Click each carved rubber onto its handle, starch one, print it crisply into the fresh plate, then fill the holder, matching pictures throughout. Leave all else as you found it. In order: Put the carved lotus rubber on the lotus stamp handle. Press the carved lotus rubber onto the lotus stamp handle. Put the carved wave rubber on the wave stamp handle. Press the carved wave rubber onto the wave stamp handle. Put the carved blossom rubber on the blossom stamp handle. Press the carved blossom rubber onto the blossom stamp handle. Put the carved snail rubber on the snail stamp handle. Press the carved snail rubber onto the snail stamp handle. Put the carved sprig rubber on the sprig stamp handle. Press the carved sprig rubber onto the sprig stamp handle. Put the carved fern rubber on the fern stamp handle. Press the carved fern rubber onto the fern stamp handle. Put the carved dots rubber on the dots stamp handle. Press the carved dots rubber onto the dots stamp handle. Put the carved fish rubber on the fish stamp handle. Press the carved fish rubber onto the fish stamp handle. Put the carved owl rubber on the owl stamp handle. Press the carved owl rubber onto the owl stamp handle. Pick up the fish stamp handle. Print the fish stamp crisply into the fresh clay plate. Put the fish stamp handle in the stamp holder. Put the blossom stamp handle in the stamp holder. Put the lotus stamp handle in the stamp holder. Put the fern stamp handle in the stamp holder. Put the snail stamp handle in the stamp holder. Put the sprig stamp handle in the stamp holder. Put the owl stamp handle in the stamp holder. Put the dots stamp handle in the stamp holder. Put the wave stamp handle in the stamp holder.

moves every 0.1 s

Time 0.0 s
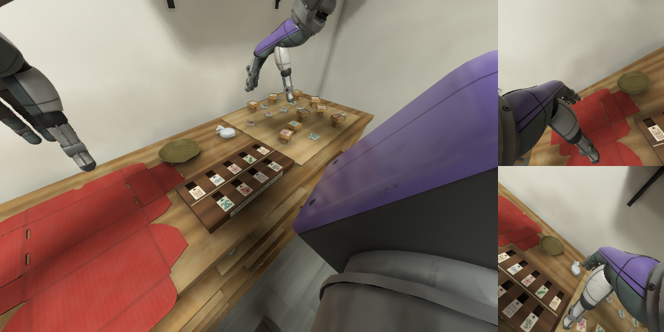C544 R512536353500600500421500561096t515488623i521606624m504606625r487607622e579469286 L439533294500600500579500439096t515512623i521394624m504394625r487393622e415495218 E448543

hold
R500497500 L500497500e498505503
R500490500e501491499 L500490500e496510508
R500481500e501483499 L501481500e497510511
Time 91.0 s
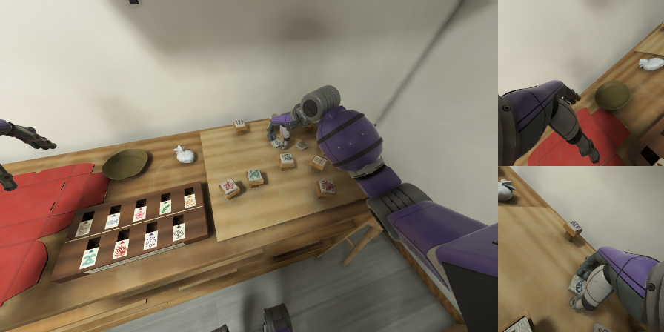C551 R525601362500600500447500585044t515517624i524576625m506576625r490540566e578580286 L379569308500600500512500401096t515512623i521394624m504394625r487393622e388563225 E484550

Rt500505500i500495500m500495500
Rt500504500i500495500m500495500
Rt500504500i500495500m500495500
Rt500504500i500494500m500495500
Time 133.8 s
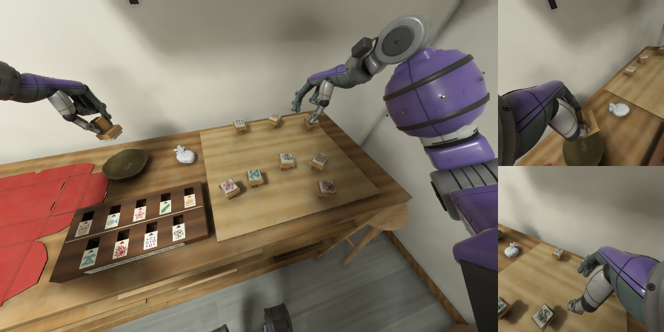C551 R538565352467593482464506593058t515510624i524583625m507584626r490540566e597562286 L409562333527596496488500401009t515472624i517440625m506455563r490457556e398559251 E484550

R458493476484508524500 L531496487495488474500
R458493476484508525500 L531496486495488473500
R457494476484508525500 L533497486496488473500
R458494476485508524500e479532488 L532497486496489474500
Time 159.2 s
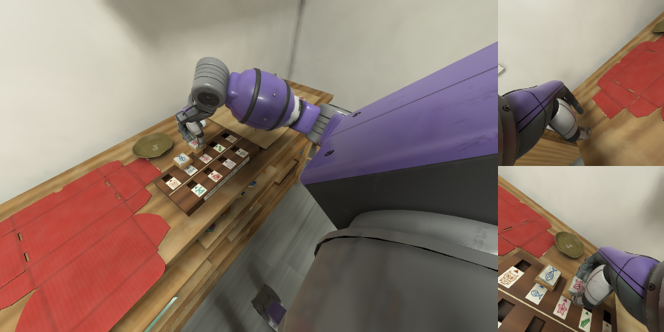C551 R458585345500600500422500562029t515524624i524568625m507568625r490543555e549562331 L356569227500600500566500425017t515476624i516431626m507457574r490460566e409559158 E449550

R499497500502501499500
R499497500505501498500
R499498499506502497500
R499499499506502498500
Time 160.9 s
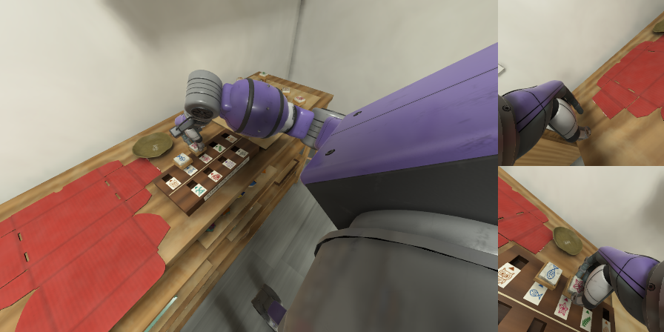C551 R458588345504600509425498566029t516525624i524568625m506568625r490543555e546564331 L356569227500600500566500425017t515476624i516431626m507457574r490460566e409559158 E449550

R500505500
R500504500
R500504500
hold
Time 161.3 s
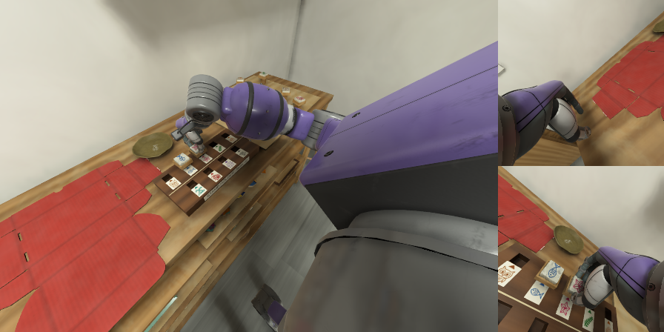C551 R458590345504600509425498566029t516525624i524568625m506568625r490543555e546564330 L356569227500600500566500425017t515476624i516431626m507457574r490460566e409559158 E449550

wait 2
Rt501509498i499495499m500496499
Rt499500500i500499500m500499500
R500500500t500499500i500501500m500501500
Rt500499500i500502500m500502500
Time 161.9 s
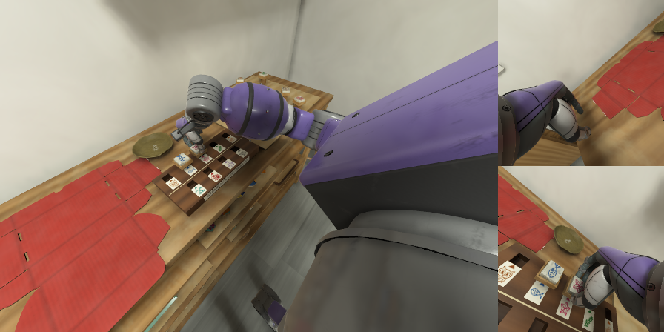C551 R458590345504600509425498566031t515523624i524569625m507569625r490543555e546564330 L356569227500600500566500425017t515476624i516431626m507457574r490460566e409559158 E449550

Rt500499500i500502500m500503500
Rt500498500i500503500m500503500
Rt500494500i500506500m500506500r500499504
Rr500499505
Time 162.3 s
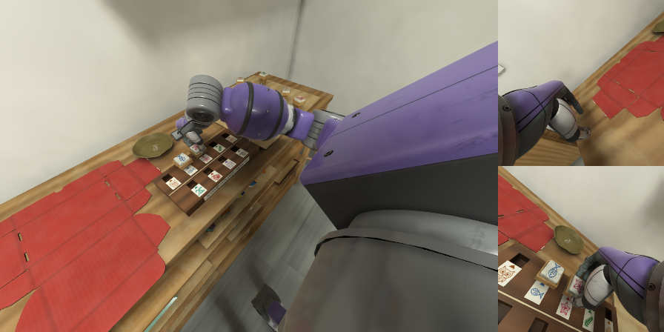C551 R458590345504600509425498566036t515521624i524572625m507572625r490543556e546565330 L356569227500600500566500425017t515476624i516431626m507457574r490460566e409559158 E449550

Rr500499505
R502497501t500498500i500503500m500502500r500499506
R506489504t500495500i500505500m500505500r500499505
R512483510500501501500r500499504
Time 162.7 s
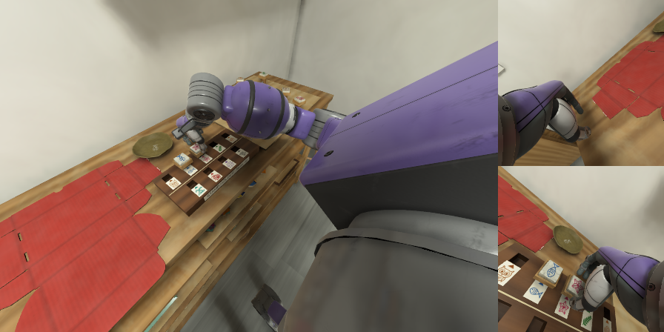C551 R459588345504600509425498566048t515515624i524579625m507578625r490541564e547564331 L356569227500600500566500425017t515476624i516431626m507457574r490460566e409559158 E449550

R526486521500503501500e529479504
R540493532499504501500
R549497538499504501500
R551499540498504501500
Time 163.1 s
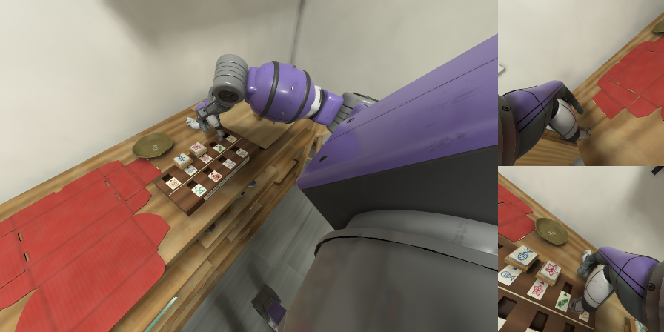C551 R471584355503600508428497569054t515512624i524581625m507581625r490540566e563553331 L356568227500600500566500425017t515476624i516431626m507457574r490460566e409559158 E449550

R551499540499505500500
R550499539499505500500
R550499539499505501500
R551498540499505501500e518428488
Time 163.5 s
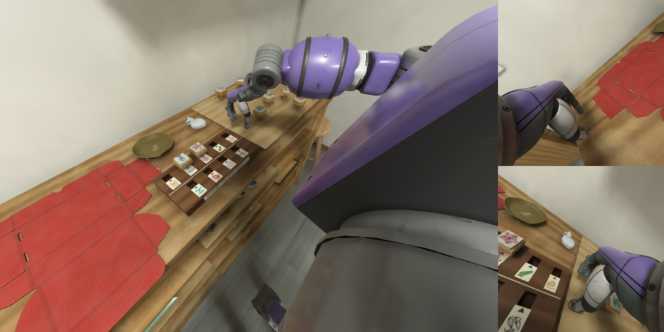C551 R494584373503600505433498574054t515512624i524581625m507581625r490540566e580528327 L356568227500600500566500425017t515476624i516431626m507457574r490460566e409559158 E449550

R550497540499505501500
R552497542499505501500
R551498541499504501500
R551498541499504501500
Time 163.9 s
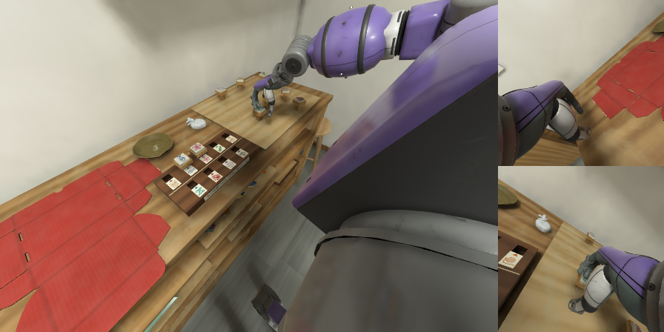C551 R515583390502600503438498578054t515512624i524581625m507581625r490540566e583511323 L356569227500600500566500425017t515476624i516431626m507457574r490460566e409559158 E449550

R551499540499505501500
R550499539499505501500
R549499538499504500500
R549499538499504500500
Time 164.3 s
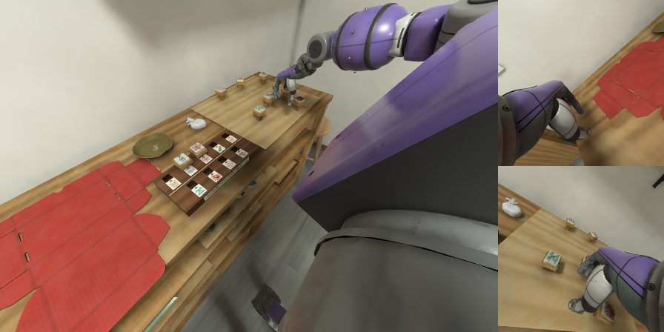C551 R533583404500600502443499582054t515512624i524581625m507581625r490540566e583516323 L356569227500600500566500425017t515476624i516431626m507457574r490460566e409559158 E449550

R547499538499504500500
R541500533500504500500
R532506524500503500500
R521511515500502500500
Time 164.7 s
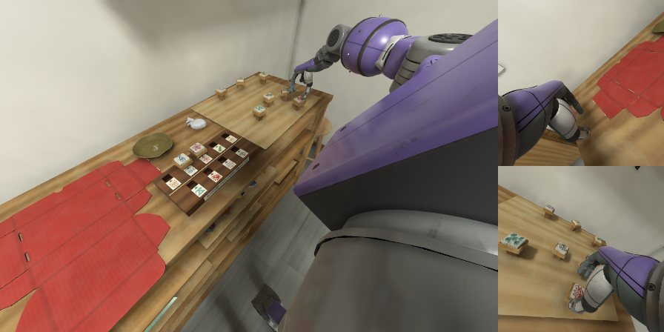C551 R551583419499600500447499585054t515512624i524581625m507581625r490540566e579530327 L356569227500600500566500425017t515476624i516431626m507457574r490460566e409559158 E449550

R510508508500501499500
R503503503
hold
hold
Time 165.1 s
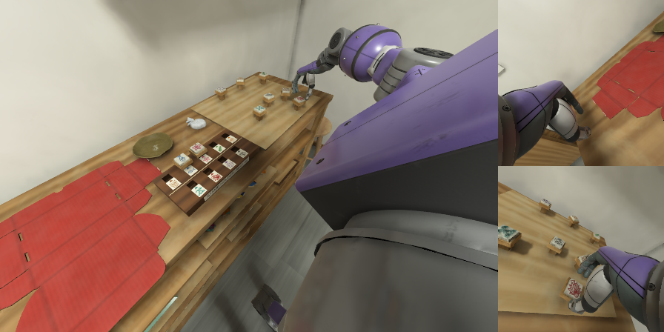C551 R555585421499600500448500585054t515512624i524581625m507581625r490540566e576534329 L356569227500600500566500425017t515476624i516431626m507457574r490460566e409559158 E449550

hold
hold
hold
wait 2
Re499507501
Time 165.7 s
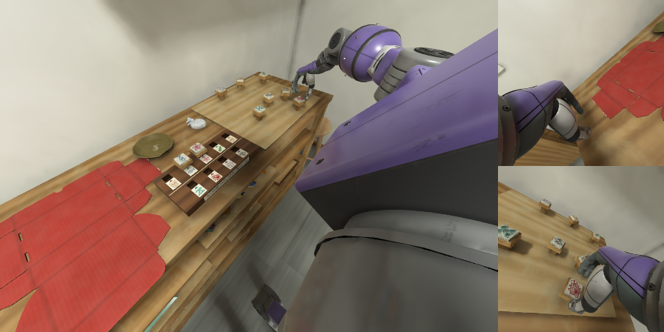C551 R555585421500600500448500586054t515512624i524581625m507581625r490540566e576534329 L356569227500600500566500425017t515476624i516431626m507457574r490460566e409559158 E449550

Re498513501
Re498514500
Re497512501
Re496514500
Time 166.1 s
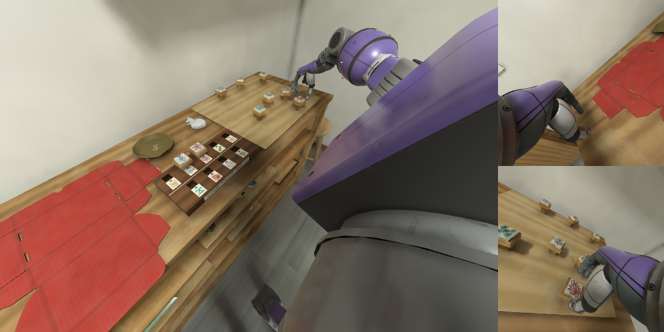C551 R555585421500600500448500586054t515512624i524581625m507581625r490540566e576539329 L356569227500600500566500425017t515476624i516431626m507457574r490460566e409559158 E449550

Re494516501
Re492517501
Re490516502
Re489515502
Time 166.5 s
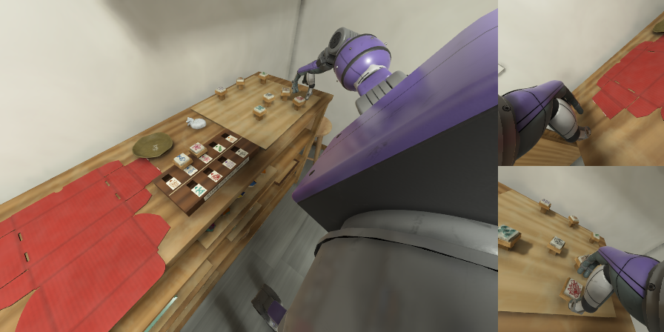C551 R555585421499600500448499586054t515512624i524581625m507581625r490540566e572545329 L356569227500600500566500425017t515476624i516431626m507457574r490460566e409559158 E449550

hold
hold
hold
R500505500
R499510500
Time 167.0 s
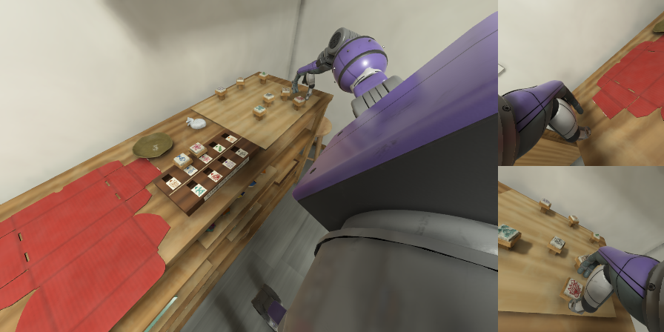C551 R555585421500600500448500586054t515512624i524581625m507581625r490540566e571548329 L356569227500600500566500425017t515476624i516431626m507457574r490460566e409559158 E449550

R499514500
R499514500
R500512500
R500509500
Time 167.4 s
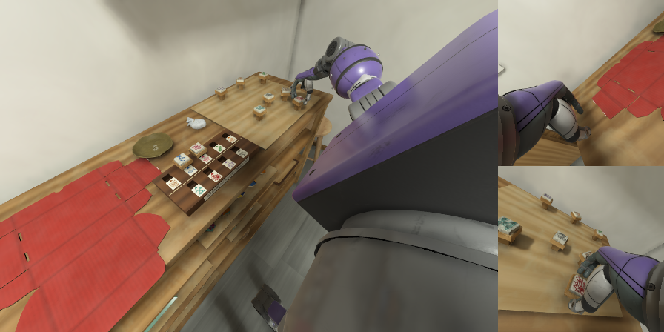C551 R555591421500600500448500586054t515512624i524581625m507581625r490540566e570550329 L356569227500600500566500425017t515476624i516431626m507457574r490460566e409559158 E449550

hold
R500502500
hold
hold
R500500500499500500500t500504500i500497500m500498500
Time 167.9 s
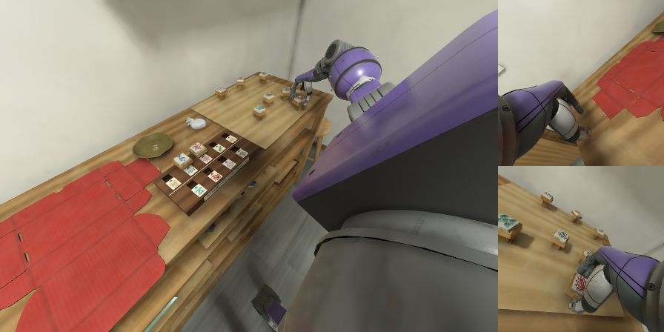C551 R555592421500600500448500586054t515512624i524581625m507581625r490540566e570550329 L356569227500600500566500425017t515476624i516431626m507457574r490460566e409559158 E449550

Rt500506500i500495500m500495500
Ri500495500
Rt500504500i500495500m500496500
Rt500503500i500496500m500496500
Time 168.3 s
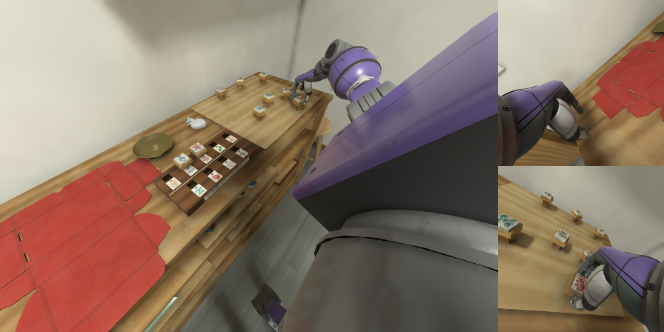C551 R555593421500600499448500586043t515518624i524576625m507576625r490540566e569550329 L356569227500600500566500425017t515476624i516431626m507457574r490460566e409559158 E449550

Rt500503500i500496500m500496500
Rt500503500i500496500m500496500
Rt500499500i499500500m499500500
Rt500508499i499498499m500498499r500500499
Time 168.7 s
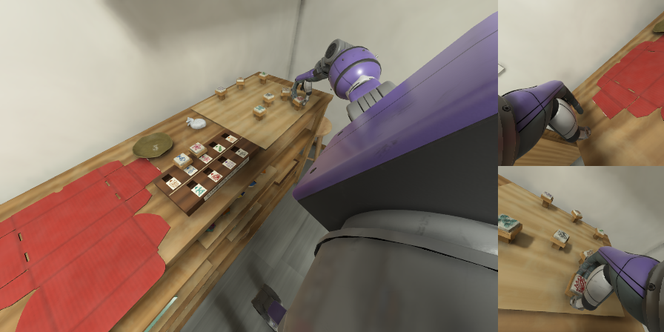C551 R555592421500600500448500586040t515518624i524573625m506573625r490540566e569550329 L356569227500600500566500425017t515476624i516431626m507457574r490460566e409559158 E449550

Rt501516497i499494499m500494498r500500497
R500499500t502520496i499491499m500491498
R498489498r500500497
R493480494t501519496i499489498m499490498r500500497e507501496
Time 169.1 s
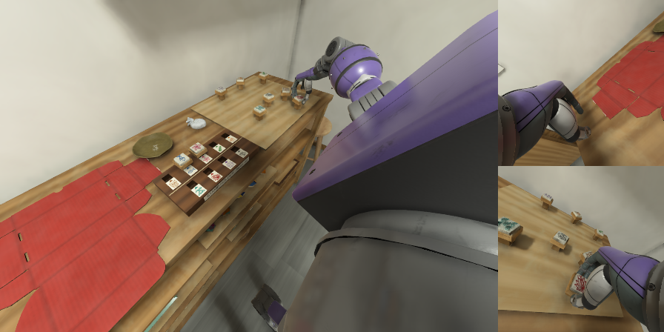C551 R554590421500600500448500586037t515521624i523573625m506573625r490540562e570550329 L356569227500600500566500425017t515476624i516431626m507457574r490460566e409559158 E449550

R482480482500498499500e512512489
R471486469500497499500r500500497e516522482
R464493459499496500500
R460497455499495501500r500501497
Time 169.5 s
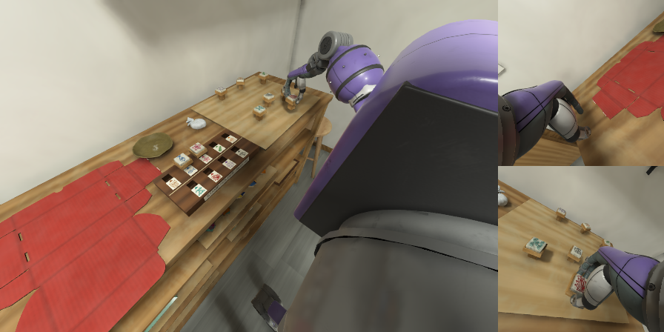C551 R542585408501600500445501583037t515521624i523572625m506573625r490540559e576557323 L356569227500600500566500425017t515476624i516431626m507457574r490460566e409559158 E449550

R458499454499495500500
R457499454499495500500
R458499455499495501500r500501499
R458500455499495501500
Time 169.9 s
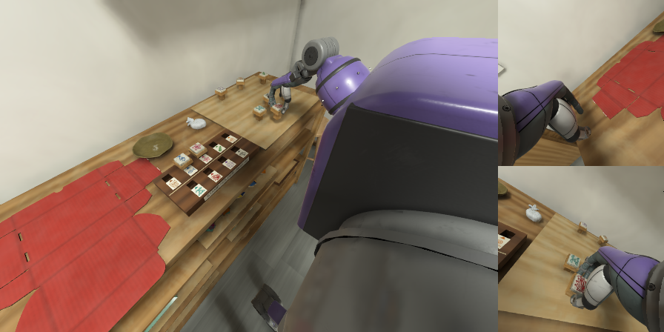C551 R525584389501600500439500579037t515521624i523572625m506573625r490542557e578566316 L356569227500600500566500425017t515476624i516431626m507457574r490460566e409559158 E449550

R458500454499495500500
R457499454499495500500r500501499
R457499455498495500500
R457499455498494500500
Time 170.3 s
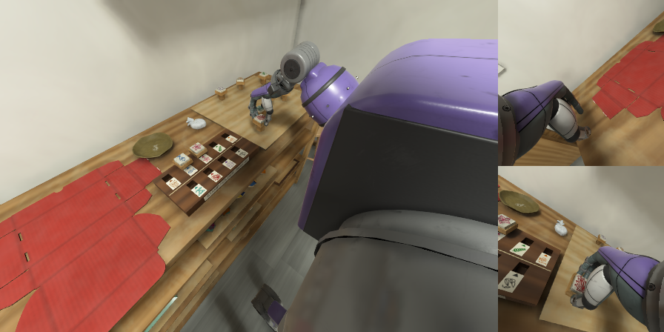C551 R508584370502600499434502575037t515521624i523572625m506573625r490543556e577570314 L356569227500600500566500425017t515476624i516431626m507457574r490460566e409559158 E449550

R458499456499494501500
R458499455499495501500e486505507
R458498455499495501500e481504510
R458498455499495500500e477503512
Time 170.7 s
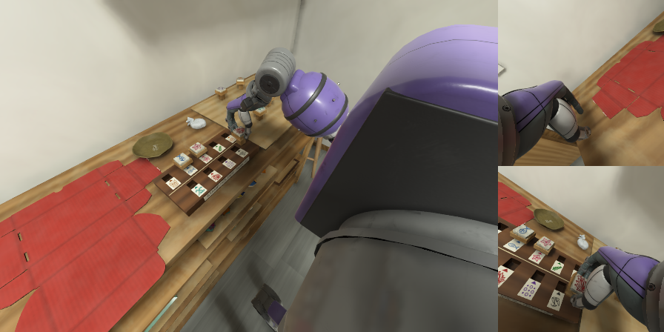C551 R491583352501600499429502570037t515521624i523572625m506573625r490543556e571571317 L356569227500600500566500425017t515476624i516431626m507457574r490460566e409559158 E449550

R458498455499495500500e471503513
R458499456499495500500e465507512
R461499459499495500500e461510510
R466500463500496501500
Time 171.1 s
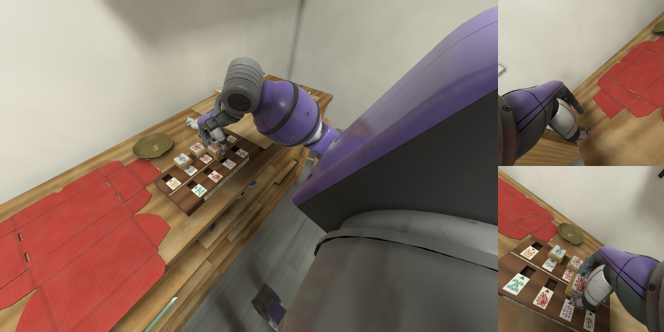C551 R474583334502600498424503565037t515521624i523572625m506573625r490543556e557573322 L356569227500600500566500425017t515476624i516431626m507457574r490460566e409559158 E449550

R475504472500497501500
R484509482
R492508491499499500500
hold
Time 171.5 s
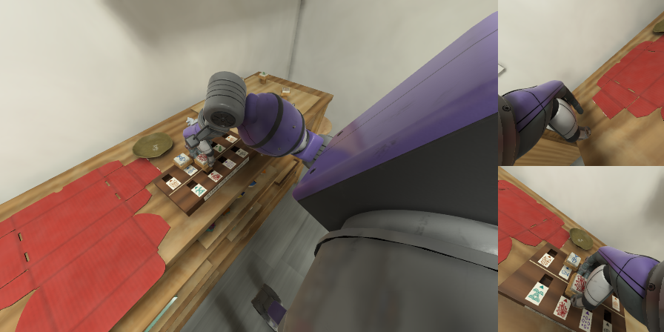C551 R468585327502600498423502563037t515521624i523572625m506573625r490543556e549577321 L356569227500600500566500425017t515476624i516431626m507457574r490460566e409559158 E449550

hold
Rt500519496
hold
hold
hold
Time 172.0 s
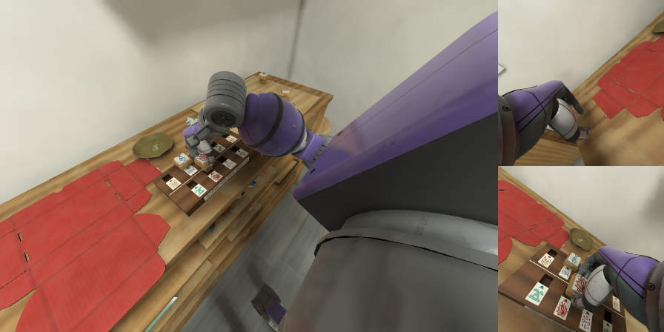C551 R468585327501600498423503563037t514521624i523572625m506573625r490543556e549577321 L356569227500600500566500425017t515476624i516431626m507457574r490460566e409559158 E449550

R500501500500499500500
R500503500500498500500
R500505500501498500500
R500505500
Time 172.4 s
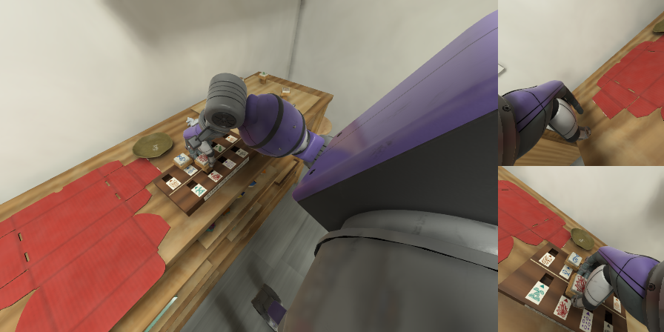C551 R468586327501600498422502562037t514521624i523572625m506573625r490543556e550577321 L356569227500600500566500425017t515476624i516431626m507457574r490460566e409559158 E449550

R501506500
R500506500
R500506500
R500506500
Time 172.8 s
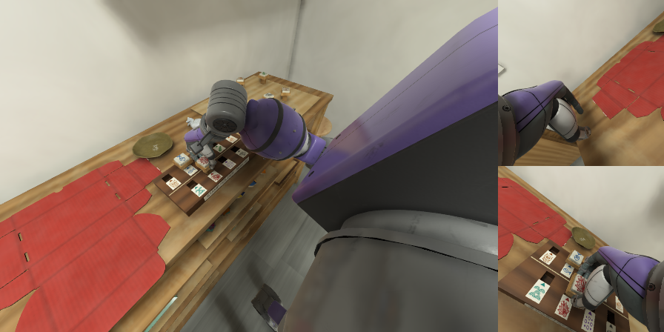C551 R468589327501600499421502562037t514521624i523572625m506573625r490543556e551578320 L356569227500600500566500425017t515476624i516431626m507457574r490460566e409559158 E449550

R500506500
R500506500
R500506500
R500505500
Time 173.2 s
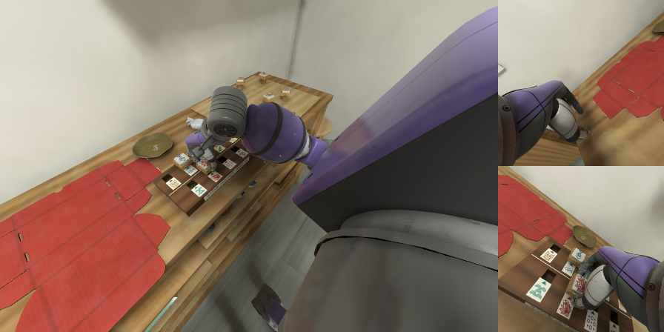C551 R468591327501600499421502562037t514521624i523572625m506573625r490543556e553579319 L356569227500600500566500425017t515476624i516431626m507457574r490460566e409559158 E449550

R500504500
R500504500
hold
hold
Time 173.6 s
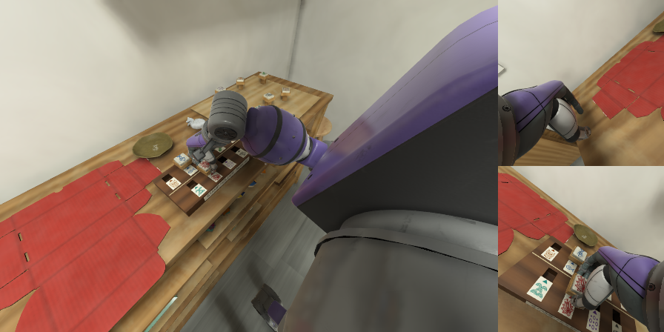C551 R468593327501600499421502562037t514521624i523572625m506573625r490543556e553579318 L356569227500600500566500425017t515476624i516431626m507457574r490460566e409559158 E449550

Rt502519496m500490497
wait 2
Rt501510498i500495499m500495498
Rt499500500i499500500m499500500
R500499500t500499500i500501500m500501500
Rt500499500i500502500m500502500
Rt500499500i500502500m500502500
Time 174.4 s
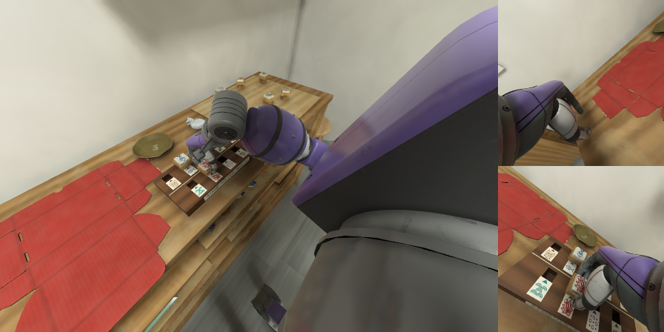C551 R468593327502600499421502562040t514518624i523573625m506574625r490543556e553579318 L356569227500600500566500425017t515476624i516431626m507457574r490460566e409559158 E449550

Rt500498500i500503500m500503500
R500498500t500497500
R500490502t500498500
R501481506r500498504
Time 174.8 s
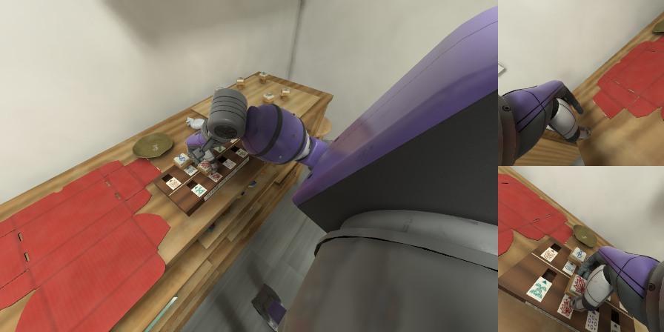C551 R468592327502600499421502562046t514516624i523576625m506577625r490543556e552579319 L356569227500600500566500425017t515476624i516431626m507457574r490460566e409559158 E449550

R502475518500498500500t501500500r500497506
R503474532500496500500r500498508
R505476544500495501500
R506479550500495501500r500500504
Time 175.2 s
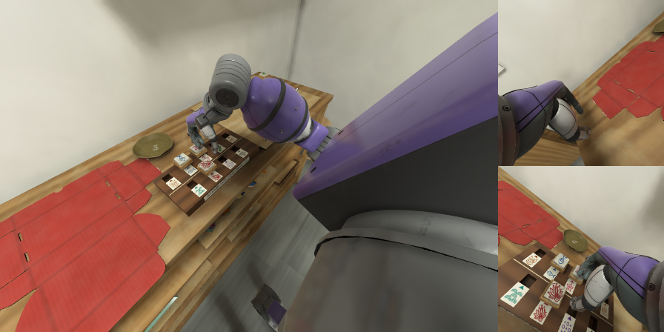C551 R469582336502600499419502559046t515516624i523577625m506577625r490540563e552572324 L356569227500600500566500425017t515476624i516431626m507457574r490460566e409559158 E449550

R506480552500495501500
R505481552501495501500
R505482548501495501500
R504485541501496500500
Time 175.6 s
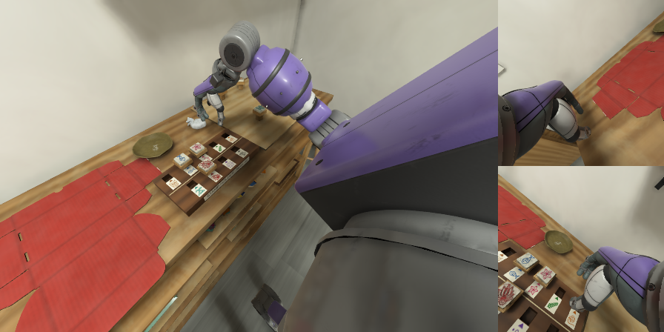C551 R471574358500600499415501552046t515516624i523577625m506577625r490540566e552565329 L356569227500600500566500425017t515476624i516431626m507457574r490460566e409559158 E449550

R504487534501497500500
R503491526501498500500
R502495514
hold
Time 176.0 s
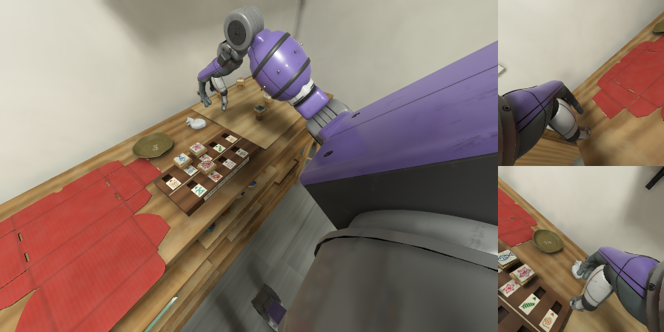C551 R473569371500600500413500549046t515516624i523577625m506577625r490540566e549561332 L356569227500600500566500425017t515476624i516431626m507457574r490460566e409559158 E449550

R500500500
hold
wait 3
B501497499
B501493498
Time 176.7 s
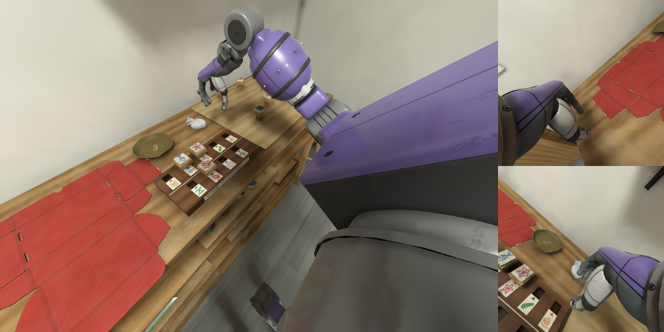C551 R473569371500600500413500549046t515516624i523577625m506577625r490540566e549561332 L356569227500600500566500425017t515476624i516431626m507457574r490460566e409559159 E449550

B502488496
B503484495
B504480494
B505476493
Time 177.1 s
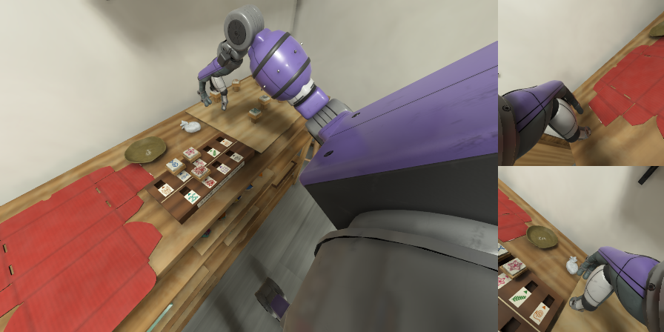C551 R473569371500600500413500549046t515516624i523577625m506577625r490540566e549561332 L356569227500600500566500425017t515476624i516431626m507457574r490460566e409559158 E449550

B505473492
B505470491
B506468490
B507466489
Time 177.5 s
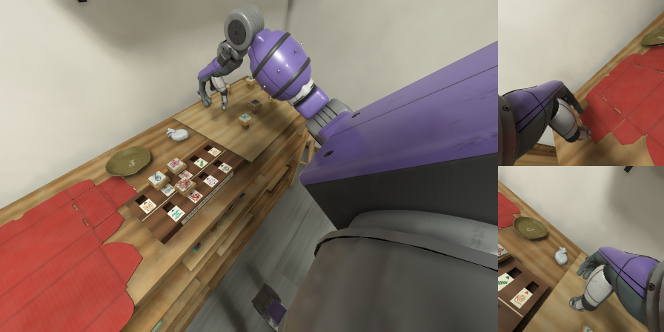C551 R473569371500600500413500549046t515516624i523577625m506577625r490540566e549561332 L356569227500600500566500425017t515476624i516431626m507457574r490460566e409559158 E449550

B507464489
B507462489
B507461488
B507460487
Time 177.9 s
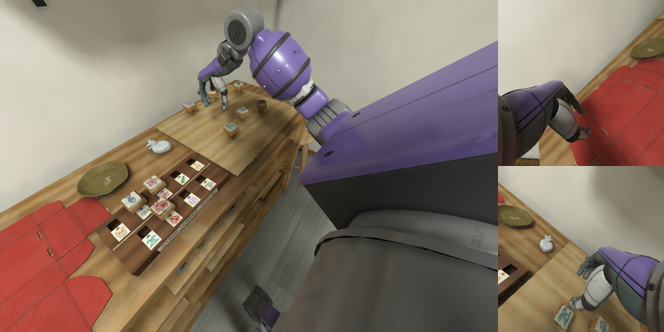C551 R473569371500600500413500549046t515516624i523577625m506577625r490540566e549561332 L356569227500600500566500425017t515476624i516431626m507457574r490460566e409559158 E449550

B507459487
B508459488
B508459488
B507461488
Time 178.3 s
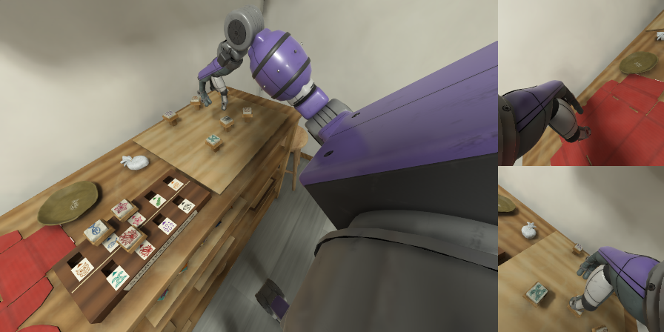C551 R473569371500600500413500549046t515516624i523577625m506577625r490540566e549561332 L356569227500600500566500425017t515476624i516431626m507457574r490460566e409559158 E449550

B507463489
B507464489
B506465489
B505469490
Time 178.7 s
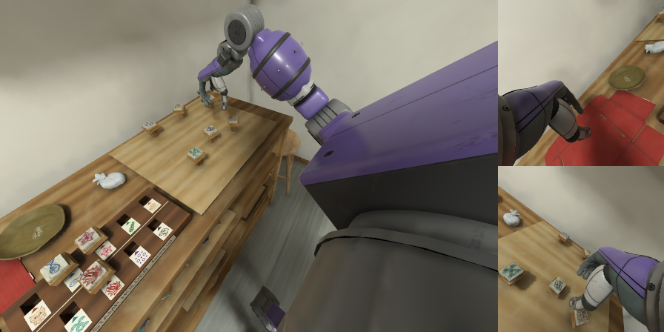C551 R473569371500600500413500549046t515516624i523577625m506577625r490540566e549561331 L356569227500600500566500425017t515476624i516431626m507457574r490460566e409559158 E449550

B505472492
B505474492
B505478493
B504481494
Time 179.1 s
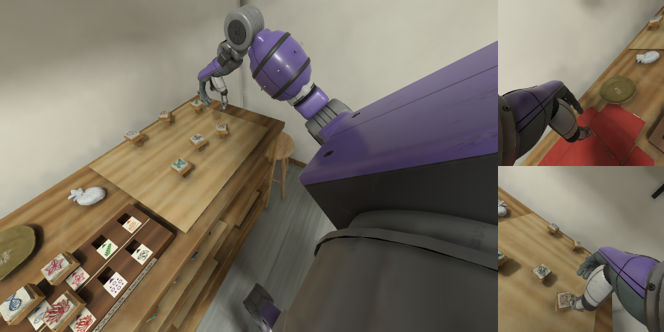C551 R473569371500600500413500549046t515516624i523577625m506577625r490540566e550561332 L356569227500600500566500425017t515476624i516431626m507457574r490460566e410559160 E449550

B503485496
B502489497
B501493498
hold
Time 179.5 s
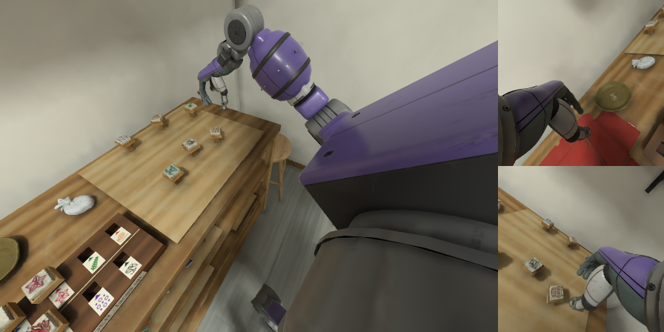C551 R473569371500600500413500549046t515516624i523577625m506577625r490540566e549561331 L356569227500600500566500425017t515476624i516431626m507457574r490460566e409559158 E449550

B501498499
L500500499 B502495498
B504490497
B505485495
